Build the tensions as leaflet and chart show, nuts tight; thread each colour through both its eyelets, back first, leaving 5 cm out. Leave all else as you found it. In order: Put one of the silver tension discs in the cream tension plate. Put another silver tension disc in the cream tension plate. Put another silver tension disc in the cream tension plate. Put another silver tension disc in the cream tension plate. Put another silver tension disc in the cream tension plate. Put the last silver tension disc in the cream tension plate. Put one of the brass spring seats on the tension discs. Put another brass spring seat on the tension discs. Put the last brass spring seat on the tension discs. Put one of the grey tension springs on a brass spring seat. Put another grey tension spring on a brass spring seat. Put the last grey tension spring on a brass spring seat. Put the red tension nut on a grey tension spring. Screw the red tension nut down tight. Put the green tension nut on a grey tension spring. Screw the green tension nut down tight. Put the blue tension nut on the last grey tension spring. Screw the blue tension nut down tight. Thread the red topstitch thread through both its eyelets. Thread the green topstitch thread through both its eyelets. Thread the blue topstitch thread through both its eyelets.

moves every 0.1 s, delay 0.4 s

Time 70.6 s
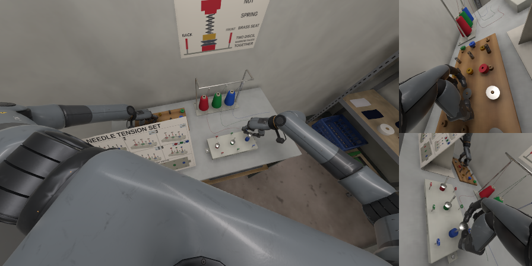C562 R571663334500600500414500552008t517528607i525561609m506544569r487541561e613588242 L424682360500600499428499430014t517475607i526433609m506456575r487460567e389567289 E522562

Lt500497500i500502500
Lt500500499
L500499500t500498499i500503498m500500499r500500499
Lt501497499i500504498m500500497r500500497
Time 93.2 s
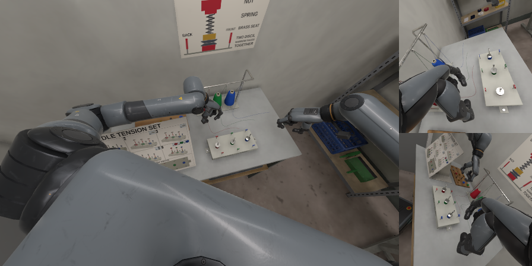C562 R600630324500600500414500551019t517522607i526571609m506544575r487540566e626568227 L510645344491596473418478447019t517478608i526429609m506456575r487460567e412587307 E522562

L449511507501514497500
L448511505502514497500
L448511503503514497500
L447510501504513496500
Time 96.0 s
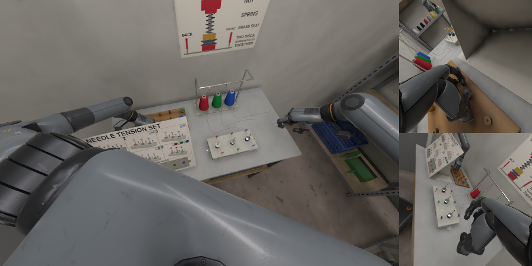C562 R600630324500600500414500551019t517522607i526571609m506544575r487540566e626568227 L429681346500600500400500502019t517478608i526429609m506456575r487460567e390578283 E522562

hold
Li500505500
Li500505500
Lt500499500i500505500
Lt500498500i500505500
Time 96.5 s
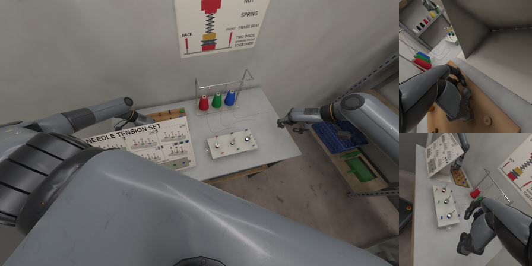C562 R600630324500600500414500551019t517522607i526571609m506544575r487540566e626568227 L429681346500600500400500502014t517475608i526432609m506456575r487460567e390577283 E522562

Lt500497500i500501500
Lt500500499i500501499
Lt501497498i500504498m500500498r500500498
Lm500500497r500500497
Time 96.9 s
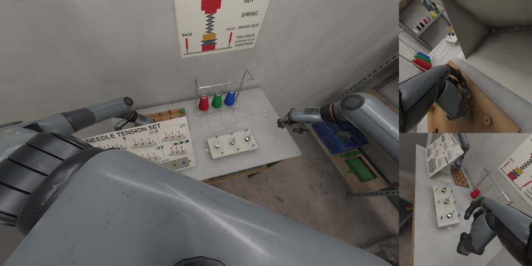C562 R600630324500600500414500551019t517522607i526571609m506544575r487540566e626568227 L429681345500600500400500502010t517473608i525437609m506456575r487460567e390577283 E522562

Lt501496499i500505498
Li500506498m500500497r500500497
Lm500500497r500500497
Lm500500497
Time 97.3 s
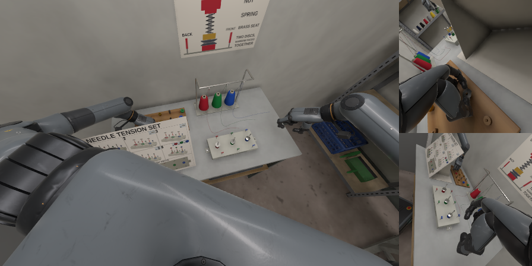C562 R600630324500600500414500551019t517522607i526571609m506544575r487540566e626568227 L429681345500600500400500502009t517473607i525437609m506456574r487460566e390577283 E522562

L500499500m500500497r500500497
L500493500
L500485500t501495498m500500497r500500497
L500478500499499501500
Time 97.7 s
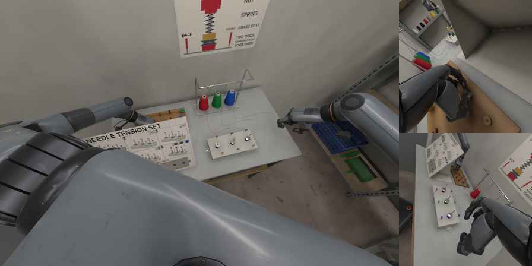C562 R600630324500600500414500551019t517522607i526571609m506544575r487540566e626568227 L429681346500600500400500502009t517473608i525438609m506456570r487460562e390577283 E522562

L503472500498498501500m500500497r500499498e492475501
L513464502497496502500e493468506
L523459504496495504500
L534462505495494505500m500499499r500499499
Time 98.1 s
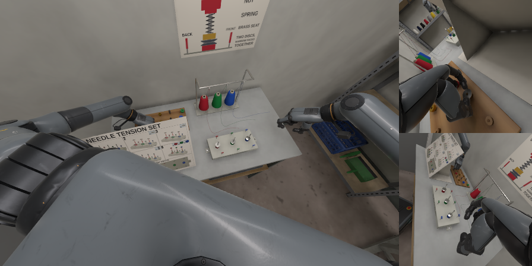C562 R600630324500600500414500551019t517522607i526571609m506544575r487540566e626568227 L429677345499600500400499502009t517473608i525438610m506456567r487460559e388573282 E522562

L542468505495494505500
L548476505496494505500
L551482504496493505500
L552486502497493504500
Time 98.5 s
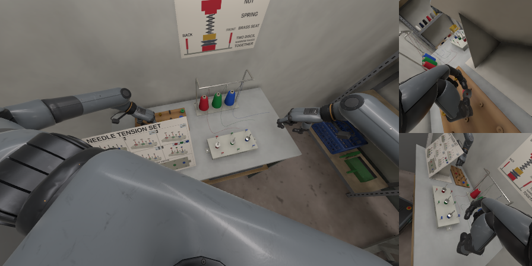C562 R600630324500600500414500551019t517522607i526571609m506544575r487540566e626568227 L436661347495600495400494495009t517473608i525438610m506456564r487459557e386560286 E522562

L553488500498493503500
L554490498498492503500
L554491497499492503500
L553492496500492503500
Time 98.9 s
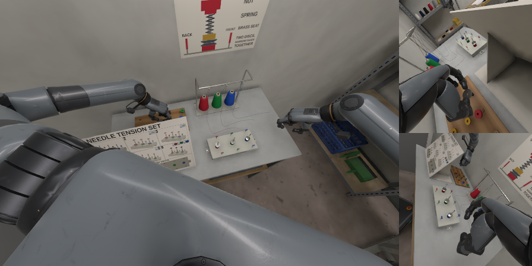C562 R600630324500600500414500551019t517522607i526571609m506544575r487540566e626568227 L456652348488598487402486486010t517473608i525438610m506455564r487458557e390562293 E522562

L553492495500491502500
L553493494500491501500
L553493493501491501500
L552493492501491501500
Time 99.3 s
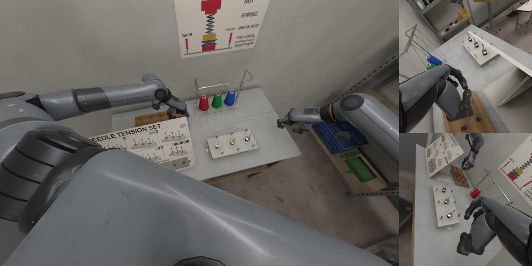C562 R600630324500600500414500551019t517522607i526571609m506544575r487540566e626568227 L479648347484597483405480476010t517473608i525438610m506455564r487458557e397572300 E522562

L552493491502491501500
L552494491502490500500
L552494490503490500500
L553494489503490499500
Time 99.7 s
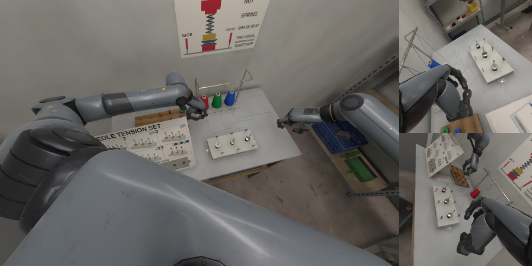C562 R600630324500600500414500551019t517522607i526571609m506544575r487540566e626568227 L502644345483597481410478464009t517473608i525438610m506455564r487458557e410583307 E522562

L552495489504489499500
L551497489505488498500
L552498489505488498500
L551502489506487497500
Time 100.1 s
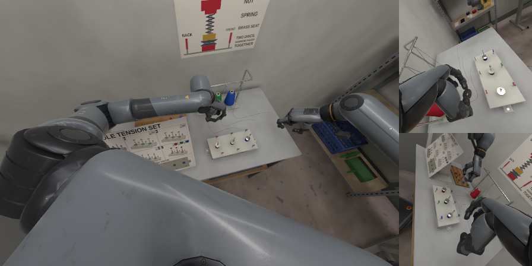C562 R600630324500600500414500551019t517522607i526571609m506544575r487540566e626568227 L526642341485597482416478450009t517473608i525438610m506455564r487458557e428593312 E522562

L550507490507486497500e546510495
L546515490508485496500e543510490
L538523492508485495500e536511485
L525530494507487495500
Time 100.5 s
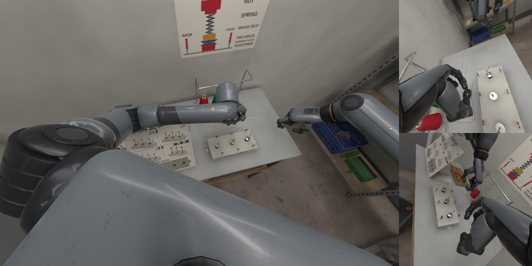C562 R600630324500600500414500551019t517522607i526571609m506544575r487540566e626568227 L548641337490599486426483435010t517473608i525438610m506455564r487458557e448599313 E522562

L512533497506490496500
L503529499503494498500
L499521500
L499511501
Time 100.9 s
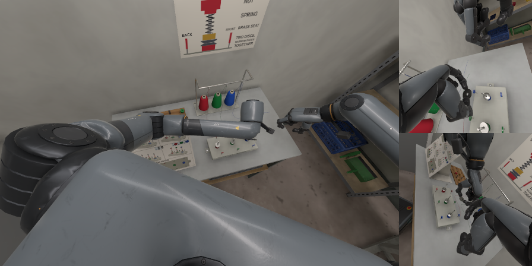C562 R600630324500600500414500551019t517522607i526571609m506544575r487540566e626568227 L567648333497600496442495419010t517473608i525438610m506455564r487458557e464603307 E522562

L499504501
hold
hold
L499501500
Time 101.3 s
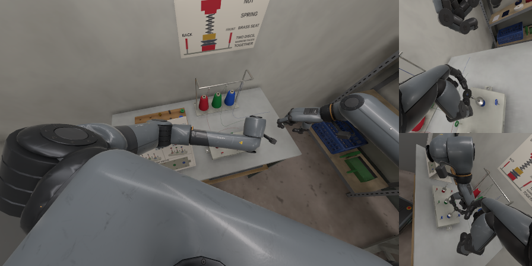C562 R600630324500600500414500551019t517522607i526571609m506544575r487540566e626568227 L569659333500600500448499415010t517473608i525438610m506455564r487458557e466606304 E522562

L499502500
L500505500
L500507499
L500506499
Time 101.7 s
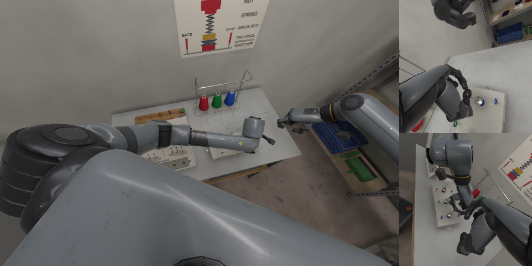C562 R600630324500600500414500551019t517522607i526571609m506544575r487540566e626568227 L569659333500600500448500415010t517473608i525438610m506455564r487458557e466606304 E522562

L500505500
L500504500
L500503500
L500502500
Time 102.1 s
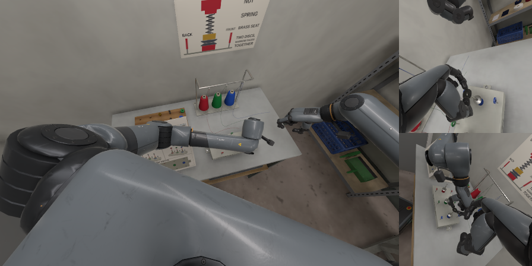C562 R600630324500600500414500551019t517522607i526571609m506544575r487540566e626568227 L569662333500600500448500415010t517473608i525438610m506455564r487458557e466606303 E522562

hold
hold
hold
L499508500
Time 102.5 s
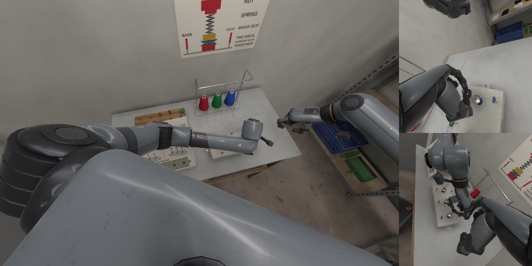C562 R600630324500600500414500551019t517522607i526571609m506544575r487540566e626568227 L569663333500600500448500415010t517473608i525438610m506455564r487458557e467606303 E522562

L499516500
L500518500
L500517500e503501498
L500514500e502500499
L500510500t501497499i500504498r500499500e502500499
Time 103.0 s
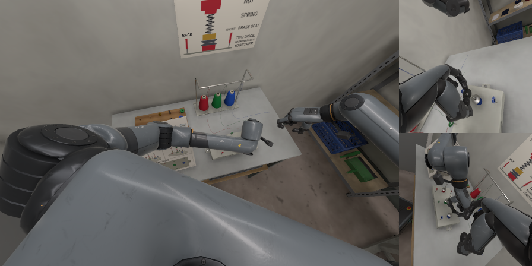C562 R600630324500600500414500551019t517522607i526571609m506544575r487540566e626568227 L569666333500600499448499415010t517473608i525438610m506455564r487458557e467607302 E522562

L500505500t500499499i500502499
Lt500501500i500499500r500501500
Lt500502500i500498500r500501500
Lt500503500i500497500
